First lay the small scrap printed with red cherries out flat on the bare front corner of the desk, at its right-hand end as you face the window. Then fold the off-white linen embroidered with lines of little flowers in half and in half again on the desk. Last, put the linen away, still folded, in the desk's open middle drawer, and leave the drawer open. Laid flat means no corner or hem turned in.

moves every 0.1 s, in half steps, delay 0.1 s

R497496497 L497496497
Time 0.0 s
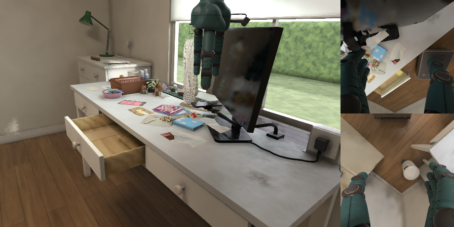C520 R567536292500600500517500599202t500381732i537616735m500616735r463616735e484382256 L534531457500600500484500401202t500620732i537383734m500383734r463383734e468364413

Li500497499r500497499
Li500483493r500483493
Li500472487r500472487
Li500463478r500463478
Li500474482r500474482
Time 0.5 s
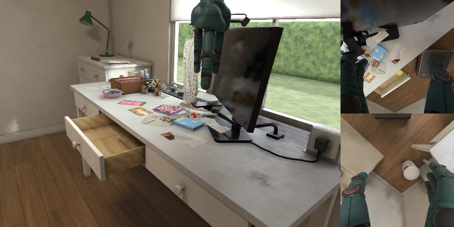C520 R567536292500600500517500599202t500381732i537616735m500616735r463616735e484382256 L534531457500600500484500401202t500620732i537361725m500383734r463361725e468364413

Li500481485r500481485
hold
Li500495496r500495496
Lt500499500m500501500
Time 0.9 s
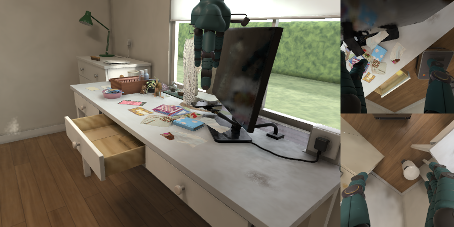C520 R567536292500600500517500599202t500381732i537616735m500616735r463616735e484382256 L534531457500600500484500401202t500620732i537336707m500383734r463336707e468364413

L493498502500494500500t500494500m500506500
L488502508500486500500t500489500m500512500
L478510516500478500500t500489500m500512500
L470514519500470500500t500491500m500511500
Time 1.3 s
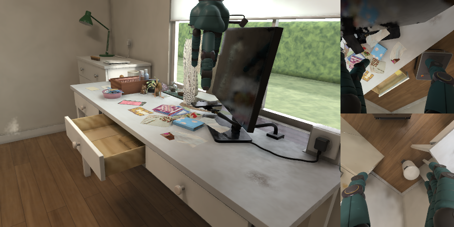C520 R567536292500600500517500599202t500381732i537616735m500616735r463616735e484382256 L533532459500600500491500400190t500611732i537336706m500393735r463336706e468364413

L466516523501466499500t500493500m500511500
L466516523501464499500t500494500m500511500
L467516522500464500500t500494499m500511499
L467516522500464500500t500493499m500511500
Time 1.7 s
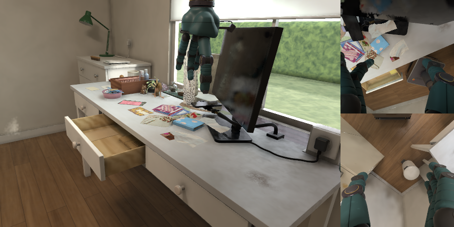C520 R567536292500600500517500599202t500381732i537616735m500616735r463616735e484382256 L526537464500600500517500401167t500602733i537336706m500407735r463336706e469366415

L467516522501466499500t500492499m500512500
L465516522501466499500t500491500m500513500
L466516523500466500500t500491500m500512500
L466516523500464500500t500491500m500512500
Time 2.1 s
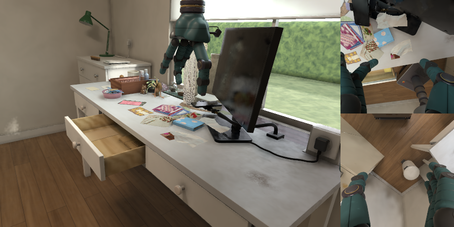C520 R567536292500600500517500599202t500381732i537616735m500616735r463616735e484382256 L520541469500600500543500410142t500593732i537336706m500423734r463336706e469368416

L466518523501464501500t500491500m500512500
L469516523503466500500t500490500m500512500
L469516523503466500500t500490500m500512500
L468516525500466500500t500489500m500512500
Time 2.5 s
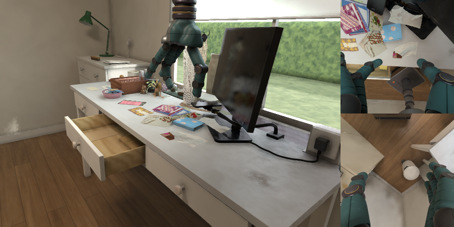C520 R567536292500600500517500599202t500381732i537616735m500616735r463616735e484382256 L513546475500600500566500424117t500582732i537336706m500437734r463336706e470371418

L469518526500466500500t500489500m500512500
L472518529501464499500t500490500m500512500
L476518527501464499500t500489500m500512500
L475518526501466501500t500488500m500512500
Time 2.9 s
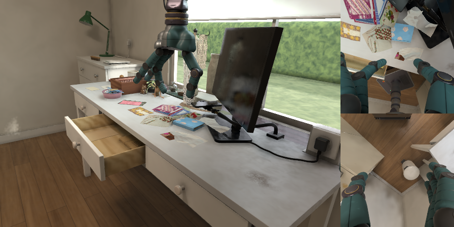C520 R567536292500600500517500599202t500381732i537616735m500616735r463616735e484382256 L507550481500600500584500445090t500570732i537336706m500452735r463336706e471374421

L476520527501466501500t500488500m500505500
L478520528503464500500t500488500m500505500
L478520531501464499500t500488500m500503500
L479518532501466499500t500488500m500503500
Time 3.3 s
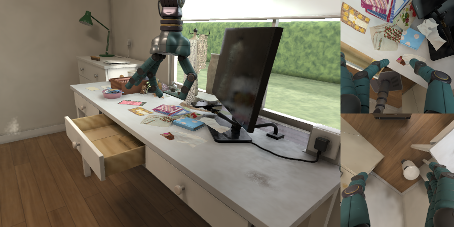C520 R567536292500600500517500599202t500381732i537616735m500616735r463616735e484382256 L503556487500600500595500470067t500556732i537336706m500461734r463336706e473380424

L479520532503466500500t500488500
L484522531503466500500t500498500
L486520531501466498500t500495499i500504503m500510498r500504503
L485520532501466499500t500497500i500501500m500501500r500501500
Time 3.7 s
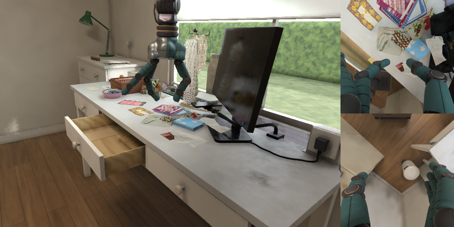C520 R567536292500600500517500599202t500381732i537616735m500616735r463616735e484382256 L499561494500600499600500496055t500546732i537336707m500463734r463336707e475386427

L482520532503466500500t500495500i500499499r500499499
L484522531503466500500t500495500m500495501
L486518528501470499500t500496499i500501501m500505499r500501501
L487512523501476499500t500498500i500500501m500499500r500500501e501530517
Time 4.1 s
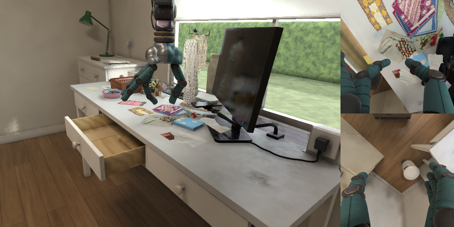C520 R567536292500600500517500599202t500381732i537616735m500616735r463616735e484382256 L496566501500600499597501522049t500541732i537336706m500464734r463336706e476394430

L491506513503486500500e502520510
Li500499499r500499499
hold
hold
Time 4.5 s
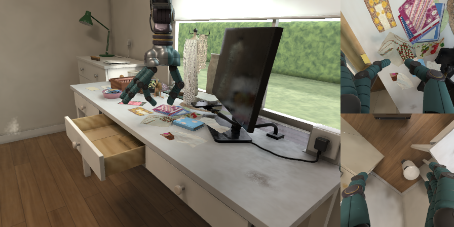C520 R567536292500600500517500599202t500381732i537616735m500616735r463616735e484382256 L495568504500600500595500531048t500540732i537336707m500464734r463336707e476397432

L497496500500500500500
L497496500
L499498499
L503508500
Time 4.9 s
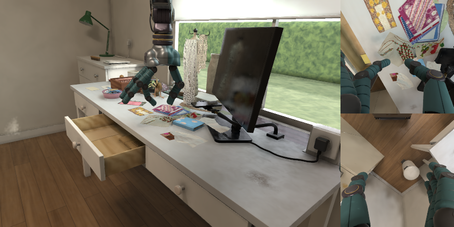C520 R567536292500600500517500599202t500381732i537616735m500616735r463616735e484382256 L495568504500600500595500531048t500540732i537336706m500464734r463336706e476397432

L509522502501500499500
L516542506
L519552509
L516550506501500496500
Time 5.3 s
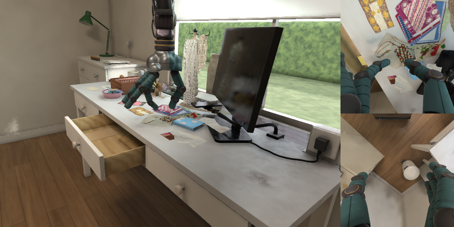C520 R567536292500600500517500599202t500381732i537616735m500616735r463616735e484382256 L498575505500600500595500531048t500540732i537336706m500464734r463336706e478402433

L511536502
L503526500
R497496497 L501520499
L499518499
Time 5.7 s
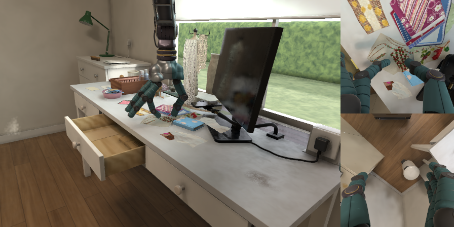C520 R567536292500600500517500599202t500381732i537616735m500616735r463616735e484381256 L500584506501600500595499531048t500540732i537336706m500464734r463336706e479411436

L499514499
L499506499
hold
hold
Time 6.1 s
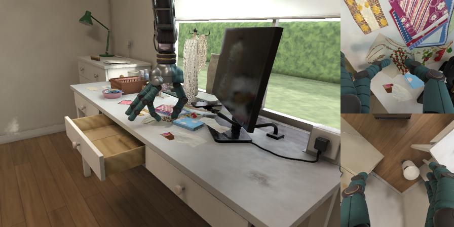C520 R567536292500600500517500599202t500381732i537616735m500616735r463616735e484382256 L501587506502600500595498531048t500540732i537336706m500464734r463336706e479414437

hold
L496500499m500499501
L496504499
L497508497
L497512497
Lm500498501
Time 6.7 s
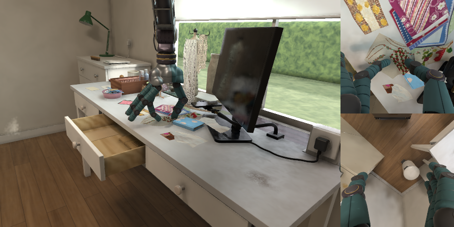C520 R567536292500600500517500599202t500381732i537616735m500616735r463616735e485382256 L500587506502600500595498531048t500540732i537336706m500464734r463336706e479414437

hold
hold
L489512498t500507501m500491502
L481512497t500514501m500484502
L474512496t500522500m500475501
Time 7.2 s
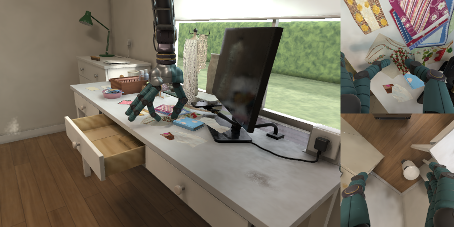C520 R567536292500600500517500599202t500381732i537616735m500616735r463616735e485382256 L500587506502600501595498531050t500541732i537336706m500464733r463336706e479414437

L471512496t500525499m500470501
L471510496t500522499m500470501
L470510495499500501500t500512500m500472502
L470510495t500498501m500478503
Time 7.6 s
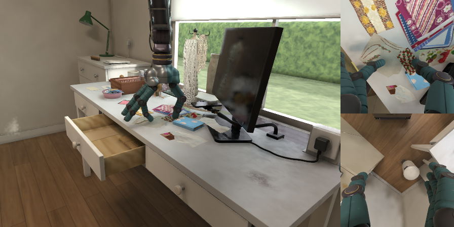C520 R567536293500600500517500599202t500381732i537616735m500616735r463616735e485382256 L496587506501600500595499531095t500566731i537336706m500443732r463336706e477413438

L470508495t500493501
L471510493t500491501m500489503
L476510494t500492500m500494502
L483512495t500493500m500497502
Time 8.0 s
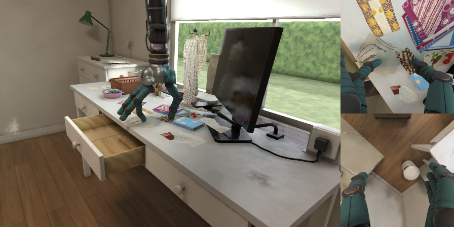C520 R567536292500600500517500599202t500381732i537616735m500616735r463616735e485382256 L491587506500600500595500531101t500562732i537336706m500433734r463336706e476412439

L488510495m500499502
L491500495m500500502
L493486496m500501502
L499464499t500501500m500501501
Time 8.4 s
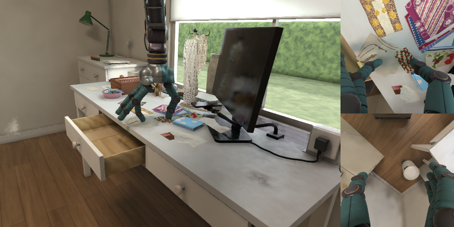C520 R567537293500600500517500599202t500381732i537616735m500616735r463616735e485382256 L490587505500600500595500531093t500557732i537336706m500435736r463336706e475411439

L504444501501504499500t500502500m500505500
L508450499500516500500t500503500m500507499
L508468499500528500500m500507499
L507484501499534501500m500504499
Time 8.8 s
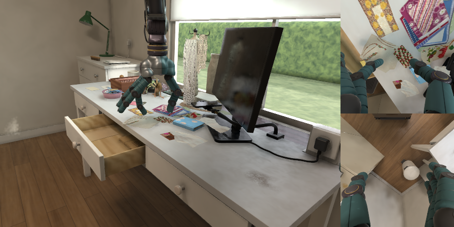C520 R567536292500600500517500599202t500381732i537616735m500616735r463616735e485382256 L491578506501600501597499523090t500558732i537336706m500440736r463336706e474404437

L510484504500536500500m500502499
L513482501500536500500
L511480499500534500500
L511482499500534500500
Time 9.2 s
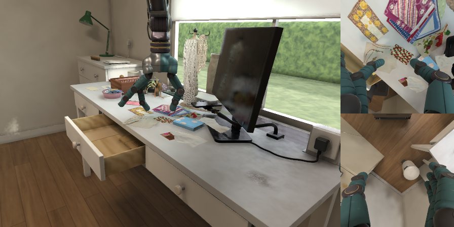C520 R567536293500600500517500599202t500381732i537616735m500616735r463616735e485382256 L494575506500600501600500496088t500559732i537336706m500443735r463336706e473402438

L513484501499534499500
L513484501499534499500
L511484502500534500500
L511482502500532500500
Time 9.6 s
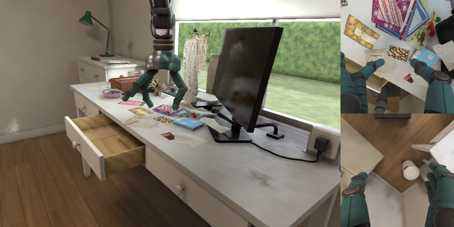C520 R567536293500600500517500599202t500381732i537616735m500616735r463616735e485382256 L497573507500600500595500470088t500559732i537336706m500443734r463336706e471400438

L513482501500532500500
L509486502500526500500
L506490500500518500500
L501494499500510500500
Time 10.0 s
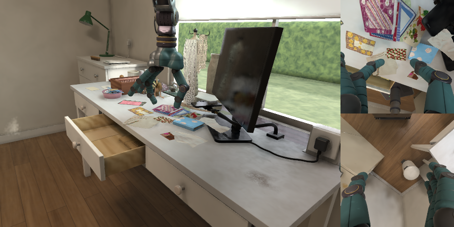C520 R567536292500600500517500599202t500381732i537616735m500616735r463616735e485382256 L499570508500600501586501450088t500559732i537336706m500443734r463336706e470399439

L500494497
hold
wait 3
L497494497
L496492496
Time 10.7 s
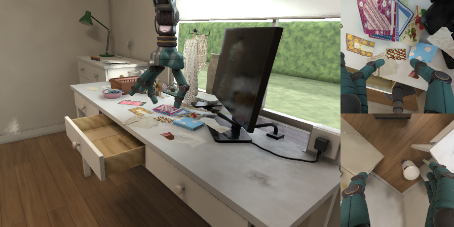C520 R567536293500600500517500599202t500381732i537616735m500616735r463616735e485382256 L500570507500600501585500447088t500559732i537336706m500443734r463336706e470399439

hold
hold
hold
L497508500t500495500m500504500
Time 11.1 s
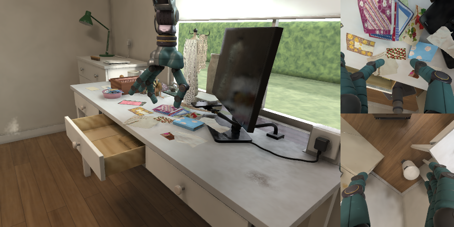C520 R567536292500600500517500599202t500381732i537616735m500616735r463616735e485382256 L499569507500600501585500447088t500559732i537336706m500443734r463336706e470398438

L496518499499502499500t500490500m500510500
L494528498499504499500t500488500m500512500
L494530500t500488500m500512500
L494532500501502499500t500488500m500512500
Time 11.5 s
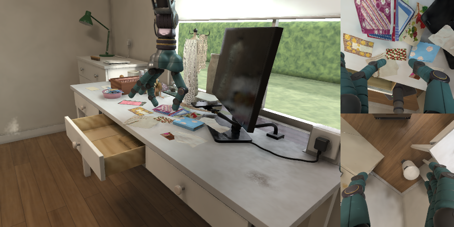C520 R567536293500600500517500599202t500381732i537616735m500616735r463616735e485382256 L499574507500600500584500446072t500551732i537336706m500451735r463336706e470401440

L494532498501504499500t500488500m500512500
L496530499t500488500m500512500
L496528499500502497500t500494499i500503503m500508498r500503503
L496526499t500498500i500500501m500501500r500500501
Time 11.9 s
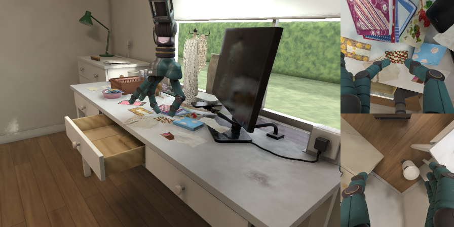C520 R567536293500600500517500599202t500381732i537616735m500616735r463616735e484382256 L498581507500600500583500444043t500537732i537336706m500466735r463336706e470407442

L496524499t500498499m500503499
L500520497t500491497i500505504m500513496r500505504
L497516497t500498500i500500499m500501501r500500499
L496512499t500498500i500499499m500502500r500499499
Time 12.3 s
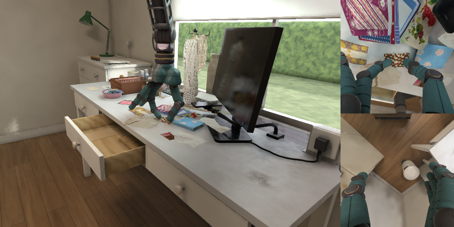C520 R567536293500600500517500599202t500381732i537616735m500616735r463616735e484382256 L498587507501600499583499444031t500533731i537338709m500473732r463338709e470412444

L494510500501500501500t500494499i500499499m500507498r500499499
Lt500492499i500505504m500509498r500505504
Lt500494499i500509507m500506499r500509507
Lt500498501i500509506m500500501r500509506
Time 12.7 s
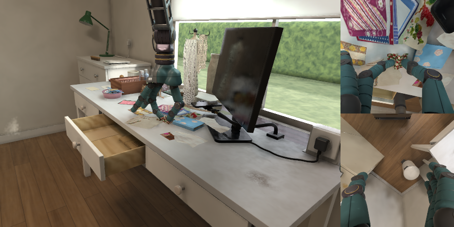C520 R567536292500600500517500599202t500381732i537616735m500616735r463616735e485382256 L499588507502600499582498443017t500527729i537346716m500482730r463346716e470413444

Lt500501502i500505503m500495503r500505503
L492510501t500502502i500498499m500494502r500498499
L492512501t500502502i500491493m500494502r500491493
Li500487491m500494503r500487491
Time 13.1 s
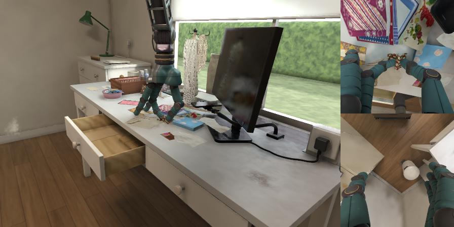C520 R567536292500600500517500599202t500381732i537616735m500616735r463616735e485382256 L499588507502600499582497443015t500525729i537361726m500482731r463361726e469413445

Lt500503502i500487491r500487491
Li500487490m500494503r500487490
Li500491492r500491492
Lt500498502i500495496m500512495r500495496
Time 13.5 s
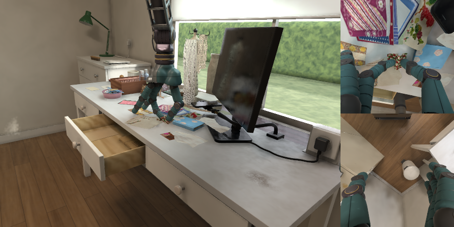C520 R567536292500600500517500599202t500381732i537616735m500616735r463616735e485382256 L499588507502600499582497443016t500526730i537349718m500481732r463349718e469413445

Lt500485497i500495496r500495496
Li500495496m500512495r500495496
L489514501i500495496m500511495r500495496
Li500495496r500495496
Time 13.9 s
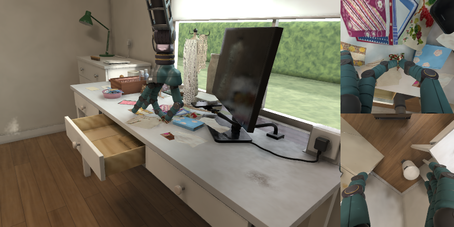C520 R567536292500600500517500599202t500381732i537616735m500616735r463616735e485382256 L499588507502600498582497443000t500518729i537347716m500490728r463347716e469413445

hold
Li500496496r500496496
Li500496496r500496496
Li500495496r500495496
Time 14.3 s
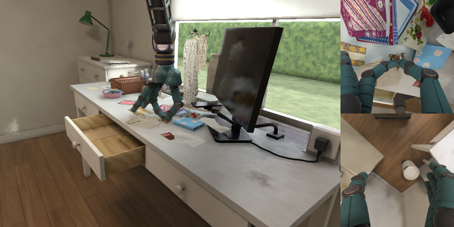C520 R567536292500600500517500599202t500381732i537616735m500616735r463616735e485382256 L499588507503600499582497443000t500518729i537343713m500490728r463343713e469413445

Li500495496r500495496
hold
Li500496496r500496496
Li500496496r500496496
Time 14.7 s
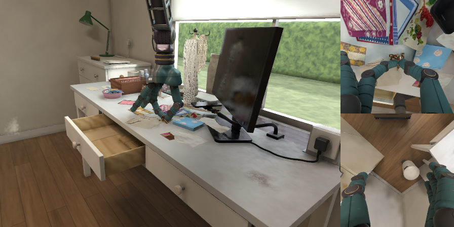C520 R567536292500600500517500599202t500381732i537616735m500616735r463616735e485382256 L499588507503600499582497443000t500518729i537340711m500490728r463340711e469413445

L490508499i500496496r500496496
L490498499i500495496r500495496
L490482499t500492498
L493462499t500491497
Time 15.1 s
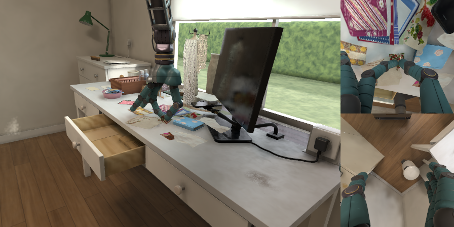C520 R567537293500600500517500599202t500381732i537616735m500616735r463616735e485382256 L498587507502600499583498444000t500518729i537339710m500490728r463339710e469413445

L497444495i500496496r500496496
L499440483i500496496r500496496
L500446473i500496496r500496496
L499452459i500498498r500498498
